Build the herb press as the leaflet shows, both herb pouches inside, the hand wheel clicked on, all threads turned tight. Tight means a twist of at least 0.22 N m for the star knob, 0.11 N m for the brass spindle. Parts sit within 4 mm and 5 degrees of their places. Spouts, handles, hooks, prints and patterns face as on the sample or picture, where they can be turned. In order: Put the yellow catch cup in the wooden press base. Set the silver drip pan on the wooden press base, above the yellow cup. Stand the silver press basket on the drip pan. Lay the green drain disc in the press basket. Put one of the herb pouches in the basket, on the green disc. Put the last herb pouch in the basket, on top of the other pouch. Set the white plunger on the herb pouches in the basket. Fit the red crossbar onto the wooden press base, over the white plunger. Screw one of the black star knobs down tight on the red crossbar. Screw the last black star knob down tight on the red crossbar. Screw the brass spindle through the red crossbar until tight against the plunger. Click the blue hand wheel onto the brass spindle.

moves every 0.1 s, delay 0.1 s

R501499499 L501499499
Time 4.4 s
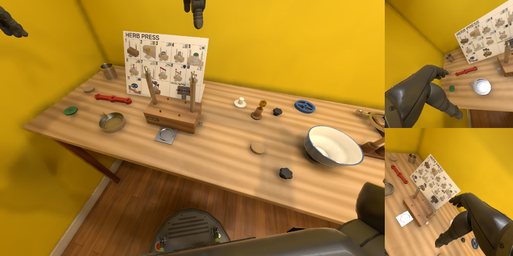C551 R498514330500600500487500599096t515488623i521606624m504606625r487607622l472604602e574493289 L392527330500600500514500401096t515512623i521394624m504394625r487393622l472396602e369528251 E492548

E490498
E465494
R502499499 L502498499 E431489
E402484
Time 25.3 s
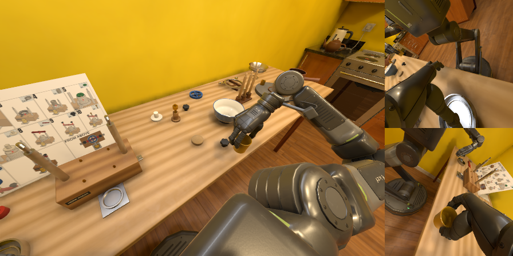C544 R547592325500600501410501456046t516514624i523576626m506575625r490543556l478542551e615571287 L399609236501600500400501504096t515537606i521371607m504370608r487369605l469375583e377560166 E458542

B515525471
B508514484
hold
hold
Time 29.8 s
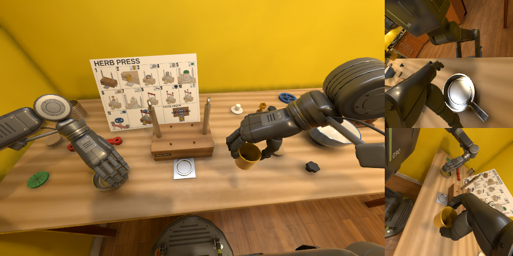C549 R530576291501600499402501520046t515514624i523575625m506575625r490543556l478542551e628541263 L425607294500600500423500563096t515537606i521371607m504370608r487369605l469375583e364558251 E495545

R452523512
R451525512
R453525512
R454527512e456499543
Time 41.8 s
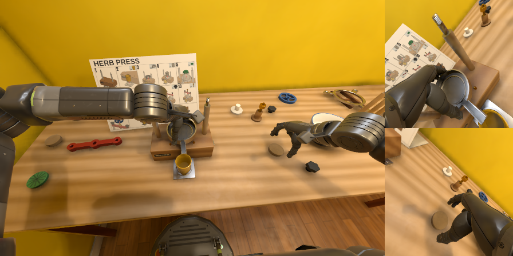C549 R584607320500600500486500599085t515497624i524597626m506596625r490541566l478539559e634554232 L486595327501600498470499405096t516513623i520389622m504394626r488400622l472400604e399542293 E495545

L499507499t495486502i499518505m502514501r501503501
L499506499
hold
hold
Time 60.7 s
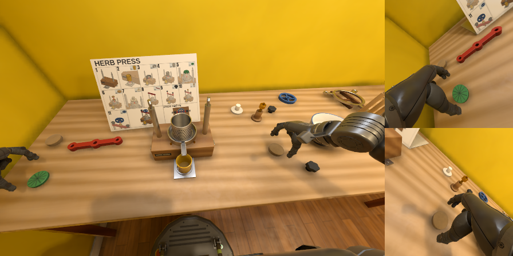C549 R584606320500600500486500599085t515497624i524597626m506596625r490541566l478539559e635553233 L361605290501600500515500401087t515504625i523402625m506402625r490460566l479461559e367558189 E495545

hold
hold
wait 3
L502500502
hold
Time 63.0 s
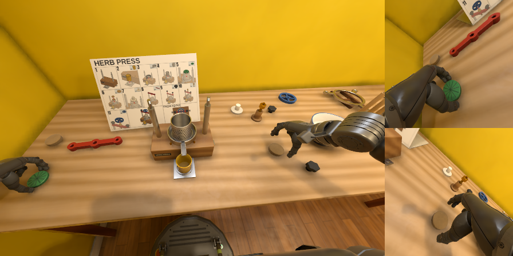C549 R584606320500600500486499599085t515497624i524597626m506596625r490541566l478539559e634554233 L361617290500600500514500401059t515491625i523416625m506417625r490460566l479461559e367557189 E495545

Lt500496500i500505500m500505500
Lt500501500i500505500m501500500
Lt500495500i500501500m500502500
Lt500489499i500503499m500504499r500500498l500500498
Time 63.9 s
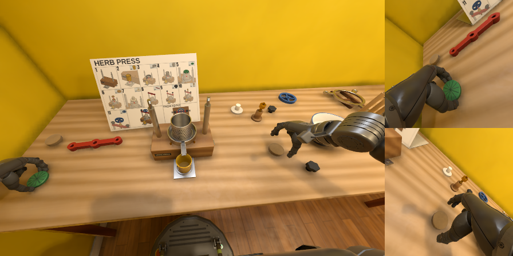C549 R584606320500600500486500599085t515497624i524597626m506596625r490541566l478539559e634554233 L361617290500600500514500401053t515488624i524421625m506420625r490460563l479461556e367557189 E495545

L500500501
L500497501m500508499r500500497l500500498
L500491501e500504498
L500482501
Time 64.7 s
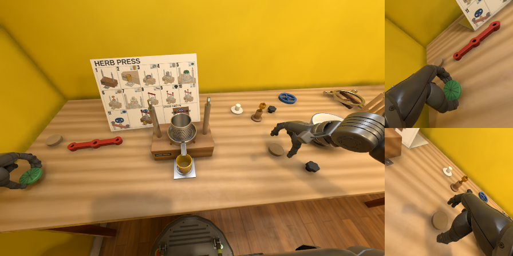C549 R584606320500600500486500599085t515497624i524597626m506596625r490541566l478539559e634554233 L362609290500600500514500401052t515488624i524421625m506420625r490460557l479459551e367558188 E495545

hold
L500499501
hold
hold
hold
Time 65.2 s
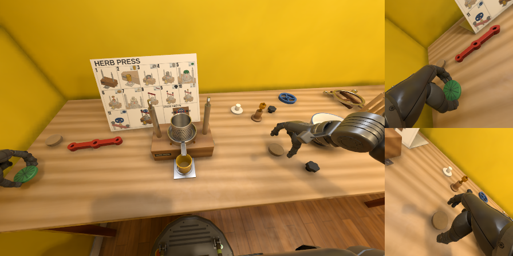C549 R584606320500600500486500599085t515497624i524597626m506596625r490541566l478539559e634554233 L361606290500600500514500401052t515488624i524421625m506420625r490458556l478458551e367558188 E495545

L507491503
L515482506
L528474510e495500509
L538471512e493500515
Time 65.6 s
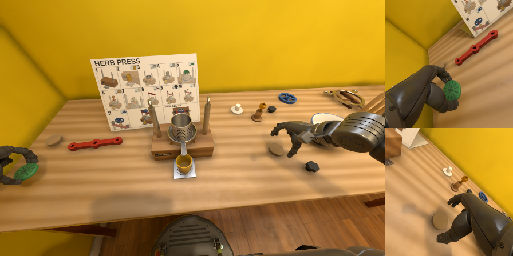C549 R584606320500600500486500599085t515497624i524597626m506596625r490541566l478539559e635554233 L365601291500600500514500401052t515488624i524421625m506420625r490458556l478458551e367557189 E495545

L544468514e491497522
L545468515e489494529
L546469515
L546471515
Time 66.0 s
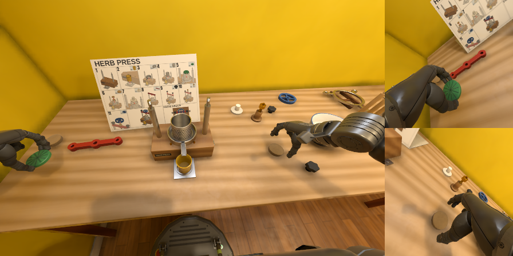C549 R584606320500600500486500599085t515497624i524597626m506596625r490541566l478539559e634554233 L383588296500600500514500401052t515488624i524421625m506420625r490458556l478458551e363556198 E495545

L547470515500500500500
L547471515
L548472515
L548473516
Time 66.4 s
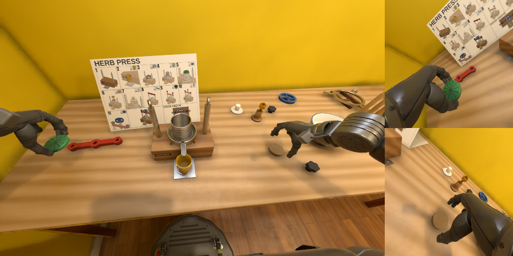C549 R584606320500600500486500599085t515497624i524597626m506596625r490541566l478539559e634554233 L402576302500600500514500401052t515488624i524421625m506420625r490458556l478458551e360551215 E495545

L548473516
L549474516e510471557
L549475516
L549476515t502485498r500499500
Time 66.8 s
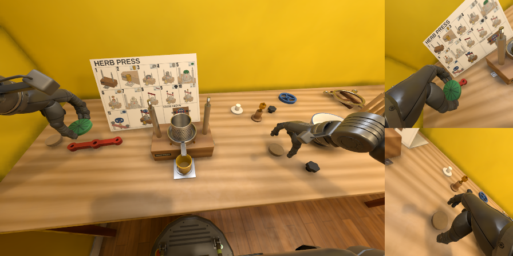C549 R584606320500600500486500599085t515497624i524597626m506596625r490541566l478539559e634554232 L422565308500600500514500401052t515488624i524421625m506420625r490458556l478458551e361541239 E495545

L550477515
L550479515
L550481516
L552483516e540472542
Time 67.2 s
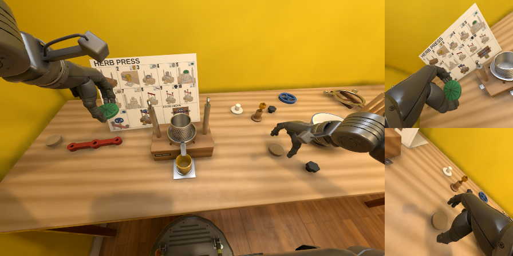C549 R584606320500600500486500599085t515497624i524597626m506596625r490541566l478539559e634554232 L443556314500600500514500401052t517488624i524421625m506421625r490457556l478458551e372529261 E495545

L552486516e542474537
L553490516e545478535
L552497516e546484532
L552504516
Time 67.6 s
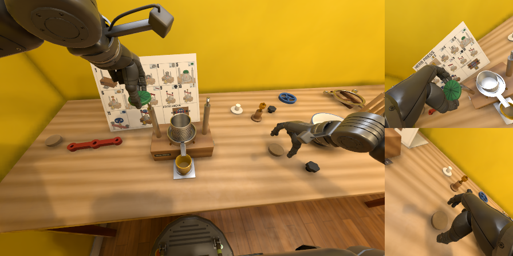C549 R584607320500600500486500599085t515497624i524597626m506596625r490541566l478539559e634554232 L465552321499600500514500401052t517488624i524421625m506421625r490457556l478458551e390518278 E495545

L547516514
L541528513
L529540509t500485499
L517544505
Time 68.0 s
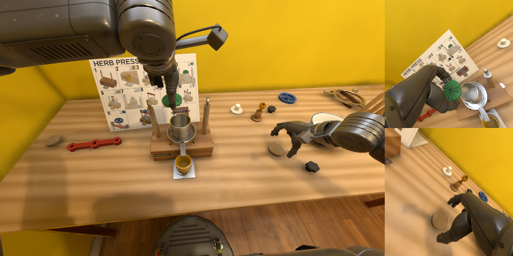C549 R584607320500600500486500599085t515497624i524597626m506596625r490541566l478539559e634554232 L484560327499600499514500401052t517488624i524421625m506421625r490457556l478458551e407517289 E495545

L507539502
L502528500e502512506
L500514499e501504502
hold
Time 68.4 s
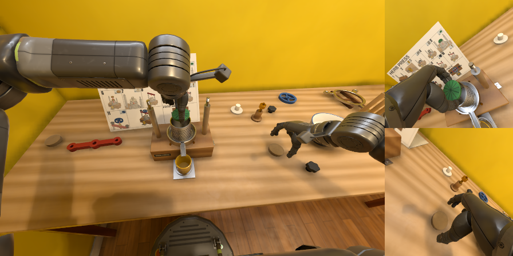C549 R583606320500600500486500599085t515497624i524597626m506596625r490541566l478539559e634554232 L487575328500600500514500401052t516488624i524421625m506421625r490457556l478458551e412524294 E495545

hold
hold
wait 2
L498499499
L497499498
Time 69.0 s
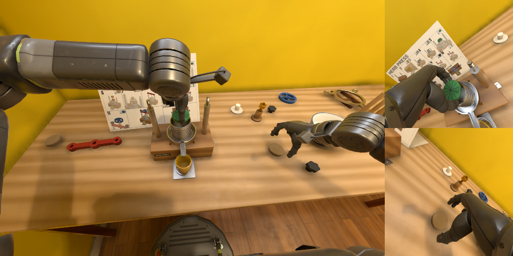C549 R584606320500600500486500599085t515497624i524597626m506596625r490541566l478539559e634554232 L487575328500600500514500401052t516488624i524421625m506421625r490457556l478458551e412524294 E495545

Lt499484498m500508498
hold
hold
L499504499
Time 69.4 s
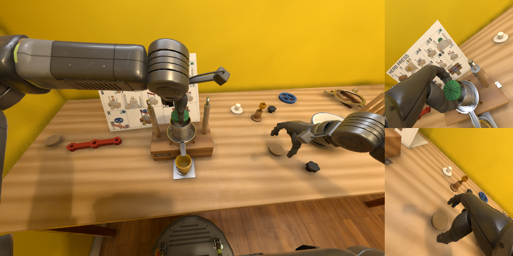C549 R584606320500600500486500599085t515497624i524597626m506596625r490541566l478539559e634554232 L487575327500600500514500401052t515488624i524421625m506421625r490457556l478458551e411524294 E495545

L499508498
L498508498
L498505500
hold
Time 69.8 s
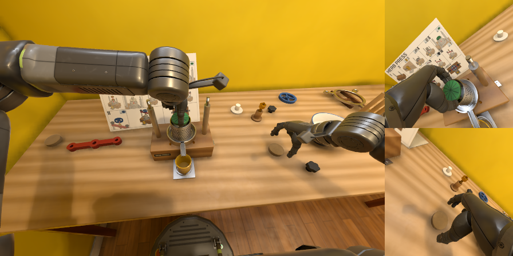C549 R584606320500600500486500599085t515497624i524597626m506596625r490541566l478539559e634554232 L487577327500600500514500401052t515488624i524421625m506421625r490457556l478458551e411525295 E495545

L499500500
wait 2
R499505499t500505500i500496500m500494500 Lt501492499i500504500m500504499
R498511499499500499500 Lt500499500i500501500m500501500
R498514499t500505500i500496500m500494500 Lt500501500i500499500m500499500
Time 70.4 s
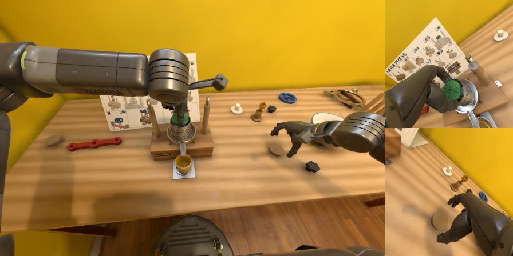C549 R584607320500600500486500599083t515498624i524596626m506595625r490541566l478539559e634554232 L487578327500600500514500401053t515488624i524421625m506420625r490457556l478458551e411526295 E495545

R499513500t500505500i500496500m500495500 Lt500501500i500498500m500498500
R499512500t500505500i500496500m500495500 Lt500502500i500497500m500498500
R499510500t500505500i500496500m500495500 Lt500502500i500497500m500497500
R499509499t500505500i500496500m500495500 Lt500505500i500493500m500493500r500502503l500501503
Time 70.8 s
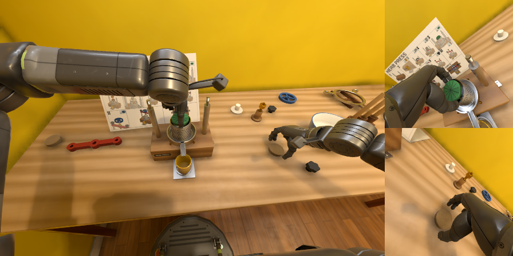C549 R583613320501600499486501599069t515505624i524590626m506587625r490541566l478539559e634553234 L487578327500600500514500401057t515491624i524419625m506418625r490457556l478458551e411526295 E495545

R500507499t500504500i500496500m500495500 Lt500504500m500494500r500503504
R499503500t500504500i500496500m500495500 Lr500500505l501502506
R499500500t500504500i500496500m500495500 Lr500501503l500501503
Rt500504500i500496500m500495500
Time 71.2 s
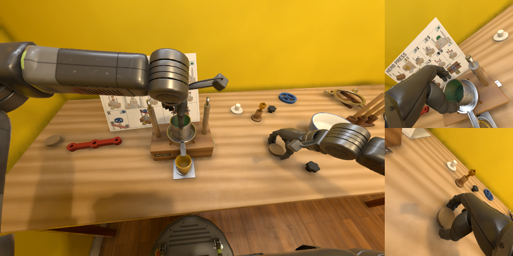C549 R583616320501600499486501599058t515510624i523585626m506581625r490541566l478539559e634553234 L487578327500600500514500401068t515495624i524412625m506412625r490459560l478460554e411526295 E495545

Rt500504500i500496500m500495500 Lr500500502l500500502
Rt500499500i500495500m500501500 Lr500500502
Ri500495500
Ri500495500 Lt500499500r500500502l500500502
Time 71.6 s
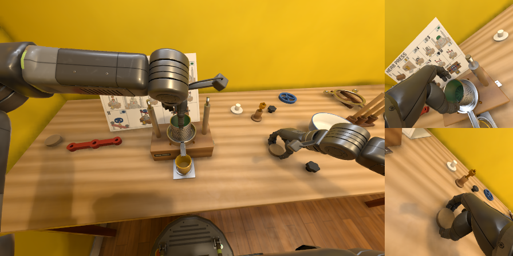C549 R583616320501600499486501599052t515512624i523580626m506578625r490541566l478539559e634553234 L487578327500600500514500401068t515495624i524412625m506412625r490459563l478460557e411526295 E495545

Ri500495500 Lr500500502
Rt500505500i500499500m500498500r500500499
Rt501510499i500498499m500496499r500500497l501501498 Lr500500501
Rt501511499i500498499m500496499
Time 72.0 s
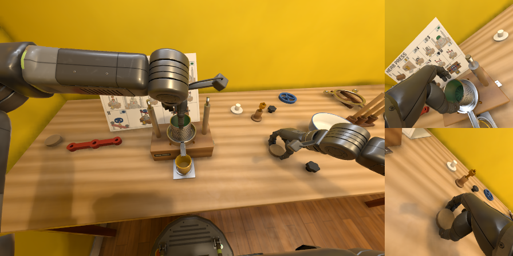C549 R583616320501600499486501599053t515510624i524576626m506579625r490541566l478539559e634553234 L487578327500600500514500401068t515495624i524412625m506412625r490459565l478460559e411526295 E495545

Rt501510499i499494499m500496499r500500497l501501497
Rm500495500r500500497 Ll501501500
R499498500t500508500r500500497l500500498
R499494500r500500497l500500498
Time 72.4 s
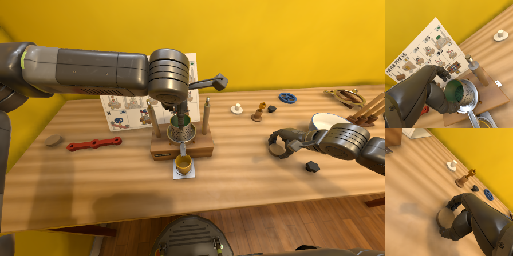C549 R583616320501600499486501599049t515513624i524578625m506578625r490541562l479540556e634553234 L487578327500600500514500401068t515495624i524412625m506412625r490459566l478461559e411526295 E495545

R499489500r500500497l500500498
R499481499
R499476499t501510499m500497499r500501497l500501498
R499475500
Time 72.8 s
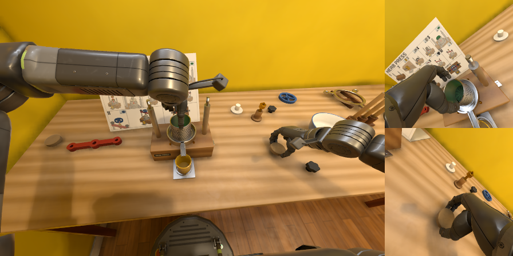C549 R583612320501600499486501599050t515512625i523577625m506577625r490541559l479540554e634553233 L487578327500600500514500401068t515495624i524412625m506412625r490459566l479461559e411526295 E495545

R499478500
R499486499r499501498l500501498
hold
hold
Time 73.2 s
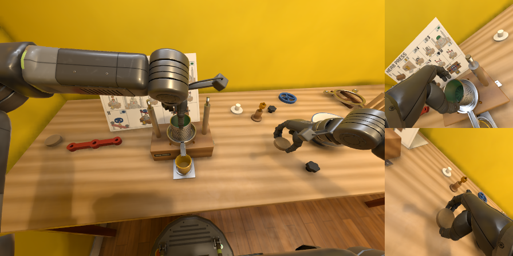C549 R584604320501600499486501599049t515513625i523577625m506577625r490542557l478541552e634553233 L487578327500600500514500401068t515495624i524412625m506412625r490459566l479461559e411526295 E495545

hold
R497488500 L499488499t500505500i500495500m500495500
R494476500 L496475499t500508500i500491500m500491500
R486464501 L486463500
